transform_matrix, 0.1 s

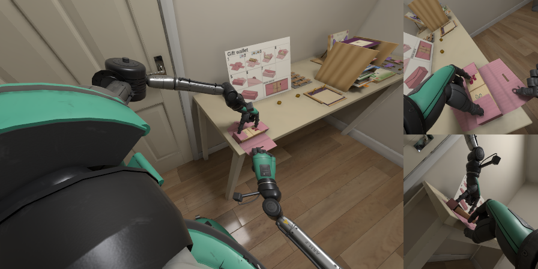R 456 145 7, 64 48 -60, 42 43 79, 6, tips 15 32 124, 16 62 125, 6 44 75, -9 40 66, -22 39 60. L 545 234 40, -12 -16 -98, -93 35 6, 57, tips 15 3 126, 15 -94 126, 7 -44 69, -10 -41 61, -21 -40 56. Base. Head 45 45. Camera 101 57 514, 43 50 -75, 70 -71 -7
right matrix: -0.642 0.424 0.638 0.456 0.763 0.434 0.479 0.145 -0.074 0.795 -0.603 0.007; gripper: 0.006; thumb: 0.015 0.032 0.124; index: 0.016 0.062 0.125; middle: 0.006 0.044 0.075; ring: -0.009 0.040 0.066; little: -0.022 0.039 0.060
left matrix: -0.336 -0.934 -0.117 0.545 -0.923 0.352 -0.156 0.234 0.187 0.055 -0.981 0.040; gripper: 0.057; thumb: 0.015 0.003 0.126; index: 0.015 -0.094 0.126; middle: 0.007 -0.044 0.069; ring: -0.010 -0.041 0.061; little: -0.021 -0.040 0.056
base: 0.000 0.000 0.000
head: 0.780 0.782

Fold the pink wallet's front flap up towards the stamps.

right matrix: -0.642 0.425 0.638 0.456 0.763 0.435 0.479 0.145 -0.074 0.794 -0.603 0.007; thumb: 0.015 0.031 0.124; index: 0.015 0.062 0.126; ring: -0.009 0.040 0.067; little: -0.021 0.039 0.060
left matrix: -0.336 -0.934 -0.122 0.548 -0.923 0.352 -0.155 0.234 0.187 0.061 -0.980 0.036; gripper: 0.055; thumb: 0.015 0.001 0.125; index: 0.015 -0.095 0.127; middle: 0.006 -0.044 0.067; ring: -0.010 -0.041 0.060; little: -0.021 -0.040 0.054
base: 0.000 0.000 -0.001
head: 0.778 0.781
